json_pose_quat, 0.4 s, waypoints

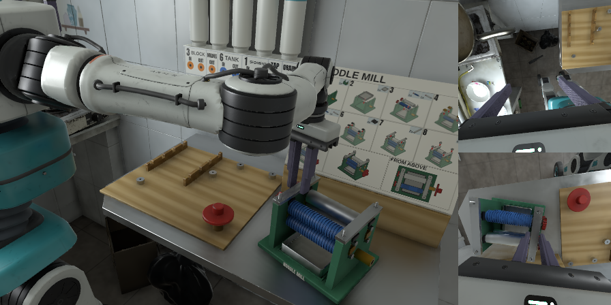R 380 -537 160, 0 0 -100, 31 95 0, 25. L 331 230 406, 0 0 -100, 0 -100 0, 128. Base. Camera -250 -695 578, 77 42 -47, 49 -87 2
{"right": {"position": [0.380, -0.537, 0.160], "rotation": [0.002, -0.157, -0.988, 0.002], "gripper": 0.025}, "left": {"position": [0.331, 0.230, 0.406], "rotation": [0.000, 1.000, 0.001, 0.000], "gripper": 0.128}, "base": [0.000, 0.000, 0.000]}

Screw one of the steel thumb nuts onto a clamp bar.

{"right": {"position": [0.381, -0.536, 0.167], "rotation": [0.001, -0.157, -0.988, 0.002], "gripper": 0.032}}
